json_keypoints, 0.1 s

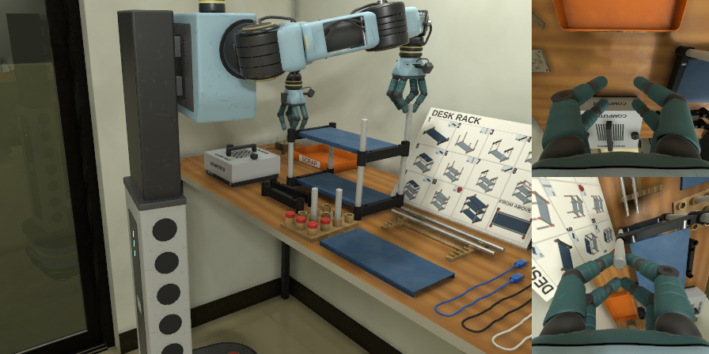R 584 -70 1069, 0 0 -100, -100 9 0, 10, tips 19 -14 130, 19 13 130, -19 6 128, -19 -5 128. L 461 359 937, 0 -1 -100, 17 -99 1, 33, tips 19 25 131, 19 -25 131, -19 -25 131, -19 25 131. Base. Camera -323 -1116 1297, 40 86 -31, 91 -42 1
{"right": {"points": [583.5, -69.7, 1189.2, 598.6, -71.1, 1069.2, 568.6, -68.3, 1069.2], "thumb": [18.6, -13.9, 130.2], "index": [18.6, 12.5, 130.4], "middle": [-18.6, 6.4, 127.9], "ring": [-18.6, -5.0, 127.6]}, "left": {"points": [460.4, 359.7, 1056.8, 465.2, 332.8, 937.0, 456.0, 385.4, 936.7], "thumb": [18.6, 24.9, 131.2], "index": [18.6, -24.7, 131.1], "middle": [-18.6, -24.9, 130.7], "ring": [-18.6, 25.2, 131.1]}, "base": [0.0, 0.0, 0.000]}

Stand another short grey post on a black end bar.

{"right": {"points": [583.5, -69.3, 1180.6, 593.6, -70.3, 1060.6, 573.7, -68.4, 1060.6], "thumb": [18.6, -2.7, 126.0], "index": [18.6, -4.6, 122.3], "middle": [-18.6, -2.9, 123.0], "ring": [-18.6, 3.8, 122.8]}, "left": {"points": [460.6, 359.7, 1056.7, 465.4, 332.8, 936.8, 456.2, 385.5, 936.6], "thumb": [18.6, 24.9, 131.1], "index": [18.6, -24.8, 131.0], "middle": [-18.6, -25.0, 130.7], "ring": [-18.6, 25.7, 130.9]}, "base": [-0.1, -0.2, 0.000]}
